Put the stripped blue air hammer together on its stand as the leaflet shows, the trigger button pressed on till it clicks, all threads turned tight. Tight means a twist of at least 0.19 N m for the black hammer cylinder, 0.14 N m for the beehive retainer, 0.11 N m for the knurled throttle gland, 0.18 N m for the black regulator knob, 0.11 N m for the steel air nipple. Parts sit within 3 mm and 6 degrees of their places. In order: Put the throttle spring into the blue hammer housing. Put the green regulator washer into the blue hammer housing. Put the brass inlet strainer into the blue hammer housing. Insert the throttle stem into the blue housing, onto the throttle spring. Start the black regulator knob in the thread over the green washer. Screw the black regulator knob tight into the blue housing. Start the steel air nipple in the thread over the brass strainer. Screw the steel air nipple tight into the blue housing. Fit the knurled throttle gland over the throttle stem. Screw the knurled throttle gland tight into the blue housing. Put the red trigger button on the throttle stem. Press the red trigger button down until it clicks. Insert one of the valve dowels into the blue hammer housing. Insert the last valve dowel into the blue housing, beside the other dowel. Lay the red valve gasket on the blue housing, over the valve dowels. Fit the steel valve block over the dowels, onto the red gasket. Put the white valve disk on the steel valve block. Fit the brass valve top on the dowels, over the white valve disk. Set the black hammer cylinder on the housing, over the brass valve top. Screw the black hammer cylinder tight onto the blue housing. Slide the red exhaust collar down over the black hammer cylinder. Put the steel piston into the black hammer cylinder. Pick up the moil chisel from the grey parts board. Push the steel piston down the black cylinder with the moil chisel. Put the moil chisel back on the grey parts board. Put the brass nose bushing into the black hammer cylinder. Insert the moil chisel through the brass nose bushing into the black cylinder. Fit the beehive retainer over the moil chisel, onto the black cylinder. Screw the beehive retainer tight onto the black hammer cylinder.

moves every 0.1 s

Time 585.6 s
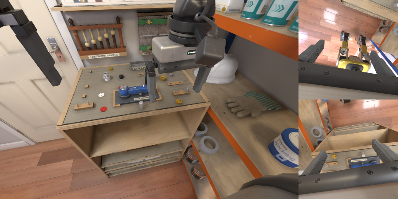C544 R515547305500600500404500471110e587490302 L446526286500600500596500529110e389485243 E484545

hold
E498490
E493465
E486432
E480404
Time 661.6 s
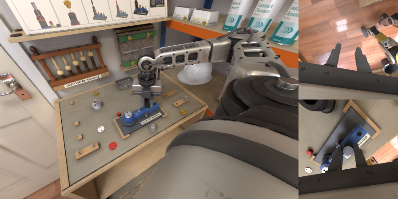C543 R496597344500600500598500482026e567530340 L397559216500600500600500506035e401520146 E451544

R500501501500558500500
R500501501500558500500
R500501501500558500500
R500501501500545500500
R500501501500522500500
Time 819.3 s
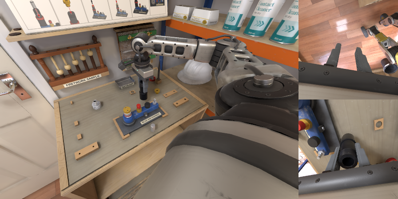C544 R490588364500600500443500582034e559536343 L397558216500600500600500506035e401519145 E451544

R486458470500474500500e493489504
R484461465500470500500
R483465461500467500500
R482472458500464500500
R481480457499463500500
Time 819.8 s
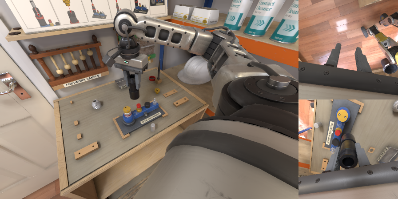C544 R481570343500600500406500534034e553532346 L397558216500600500600500506035e401519146 E451544

R482491460499465500500
R485500465500470501500
R490505477500480501500
R495505488499490500500
R498503495499496500500
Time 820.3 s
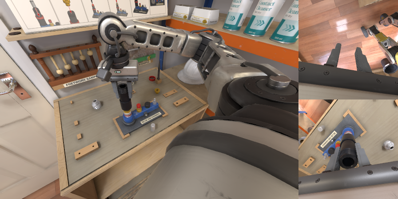C544 R476571330500600499400500495034e544533347 L397558216500600500600500506035e401519146 E451544

R500500498500499500500
hold
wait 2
R500500501
R500502501
R500504501
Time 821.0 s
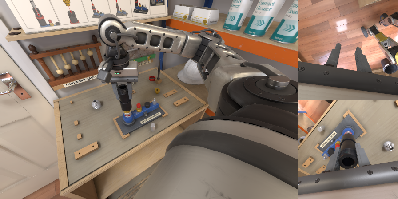C544 R476571330500600500400500495034e544534347 L397558216500600500600500506035e401519146 E451544

R500504500
R500504500
R500504500
R500504500
R500504499
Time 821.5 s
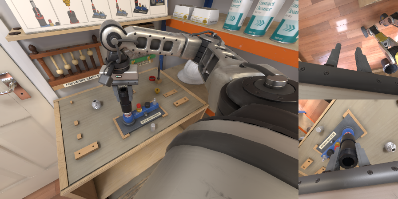C544 R476575330500600500400499495034e545535347 L397558216500600500600500506035e401519146 E451544

R500504499
R500504500
R500504500
R500504500
R500504500
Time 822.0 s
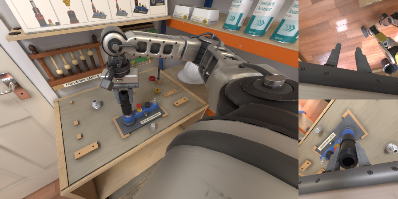C544 R475578330499600500400499495034e545536347 L397558216500600500600500506035e401519146 E451544

R500504500
R500504499
R500504499
R500504500
R500504500
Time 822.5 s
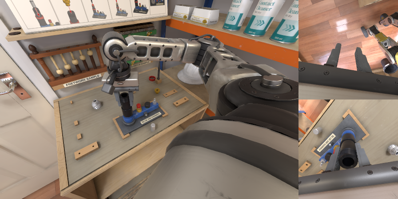C544 R476581330500600500400500495034e545537347 L397558216500600500600500506035e401519146 E451544

R500498500500500500500
hold
hold
hold
hold
hold
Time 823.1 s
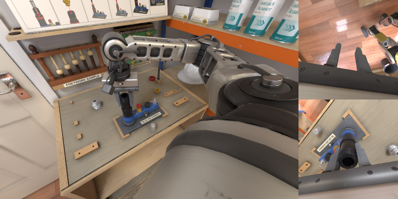C544 R476581330500600500400500495034e545537347 L397558216500600500600500506035e401519146 E451544

R500498500501523500500
R500499500501546500500
R500499501501555500500
R500499501501555500500
R500499501501555500500
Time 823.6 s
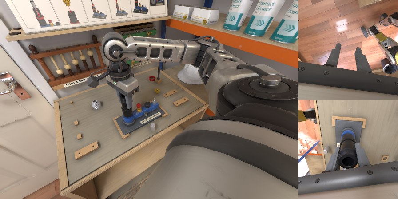C544 R476581330500600500430500572034e545538347 L397558216500600500600500506035e401519146 E451544

R500499501501555500500
R500499501501555500500
R500499501501555500500e498499500
R500499500500555500500
R500499500500556500500
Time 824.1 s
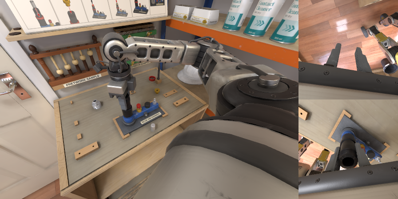C544 R476581330500600500526500597034e545538347 L397558216500600500600500506035e401519146 E451544

R500499500500556500500
R500499500500555500500
R500499500500555500500e499499500
R500499500500555500500
R500499500500555500500
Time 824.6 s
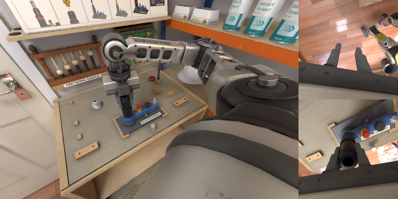C544 R476582330500600500596500527034e545539346 L397558216500600500600500506035e401519146 E451544

R500499500500555500500
R500499500500555500500
R500499500500555500500e502498501
R500499500500556500500
R500499500500552500500
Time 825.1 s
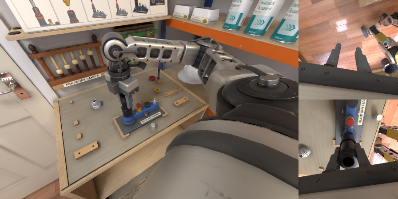C544 R476581330500600500572500431034e545539347 L397558216500600500600500506035e401519146 E451544

R500499500500532500500
R500499500500511500500
R500499500500502500500
hold
R500501500500500500510
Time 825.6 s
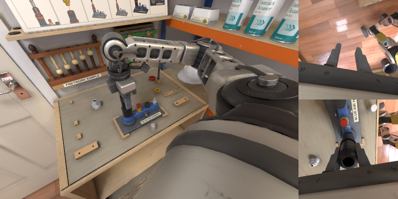C544 R476581330500600500558500418034e545539347 L397558216500600500600500506035e401518146 E451544

R500501500500500500507
hold
R500500500
R500500500500496500500
R500500500500476500500
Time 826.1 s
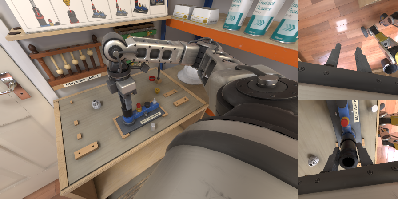C544 R476581330500600500563500423041e545539347 L397558216500600500600500506035e401518146 E451544

R500500500500454500500
R500500500500444500500
R500500500500442500500
R500500500500442500500
R500500500500443500500
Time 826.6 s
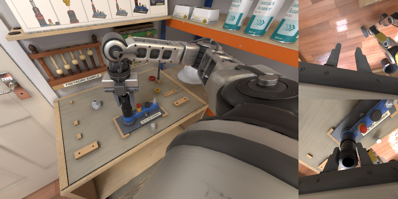C544 R476581330500600500599500516041e545539347 L397558216500600500600500506035e401518146 E451544

R500500500500443500500e500497500
R500500500500442500500
R500500500500442500500
R500500500500442500500
R500500500500442500500
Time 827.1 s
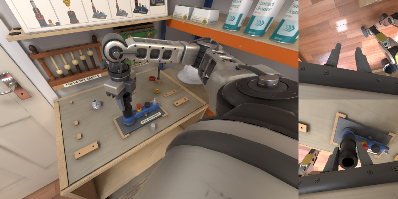C544 R476582330500600500532500595041e545539347 L397558216500600500600500506035e401519146 E451544

R500500500500442500500
R500500500500442500500e499496500
R500500500500442500500
R500500500500442500500
R500500500500442500500
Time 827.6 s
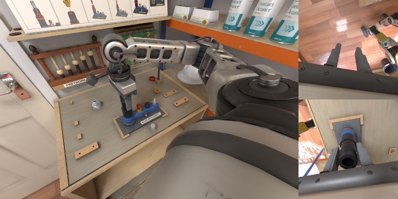C544 R476582330500600500431500572041e545538347 L397558216500600500600500506035e401519146 E451544

R500500500500443500500
R500500500500443500500
R500500500500442500500
R500500500500442500500
R500500500500442500500
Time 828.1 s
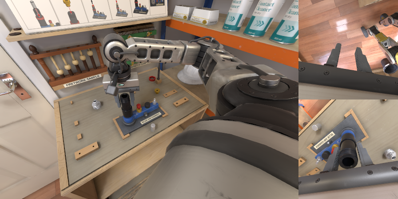C544 R476582330500600500401500483041e545538347 L397558216500600500600500506035e401519146 E451544

R500500500500442499500e499496501
R500500500500442499500
R500499500500442500500
R500500500500442500500
R500500500500446500500
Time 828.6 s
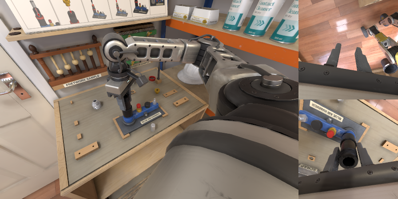C544 R476582330500600500469500405041e545537347 L397558216500600500600500506035e401519146 E451544

R500500500500467500500
R500500500500488500482
hold
hold
R500500500
R500500500500505500500
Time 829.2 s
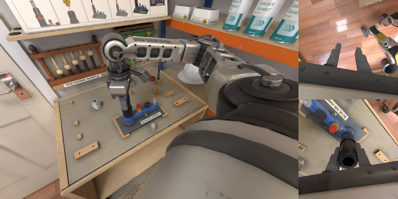C544 R475582330500600500499500400035e545537347 L397558216500600500600500506035e401519146 E451544

R500500500500525500500
R500500500500546500500
R500500500500555500500
R500500500500557500500e499499500
R500500500500558500500
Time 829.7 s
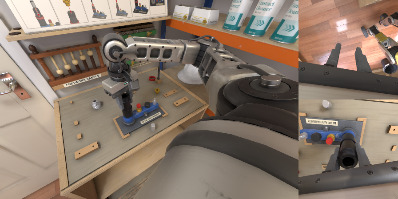C544 R475582330500600500437500423035e545537347 L397558216500600500600500506035e401519146 E451544

R500500500500558500500
R500500500500558500500
R500500500500558500500
R500500500500558500500e499498500
R500500500500558500500
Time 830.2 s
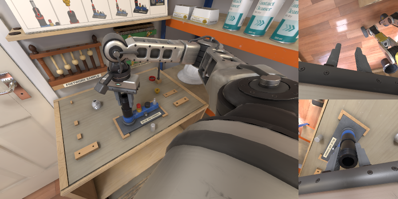C544 R476582330500600500405500531035e545538347 L397558216500600500600500506035e401519146 E451544

R500500500500558500500
R499500500500558500500
R499500500500558500500
R499500500500558500500
R499500500500558500500
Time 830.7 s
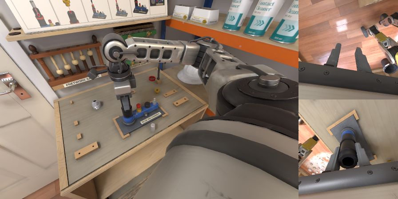C544 R476582330500600500483500599035e545539347 L397558216500600500600500506035e401519146 E451544

R499500500500558500500
R499500500500558500500e499499500
R499500500500558500500
R499500500500558500500
R499500500500558500500
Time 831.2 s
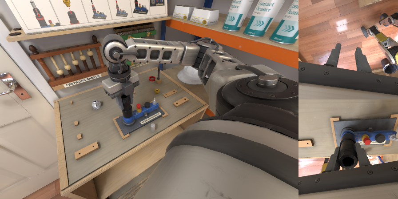C544 R476582330500600500580500560035e545539347 L397558216500600500600500506035e401519146 E451544

R499500501500557500500
R499500501500557500500
R500500501500558500500e499499500
R500500501500559500500
R500500501500558500500
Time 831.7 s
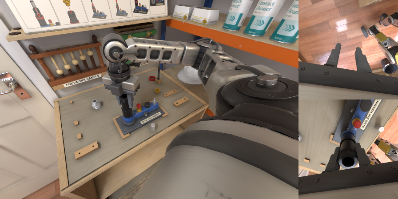C543 R476582330500600500595500468035e545539347 L397558216500600500600500506035e401519146 E451544

R500500501500554500500
R500500501500534500500
R500500500500512500500
R500500500500502500500
hold
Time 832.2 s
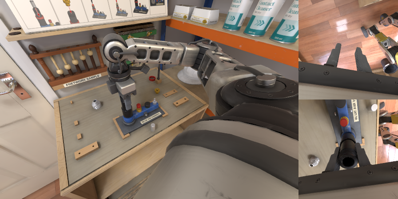C544 R475582330500600500558500418035e545540346 L397558216500600500600500506035e401519146 E451544

R500500500500500500510
R500500500500500500507
hold
hold
R500500500500496500500
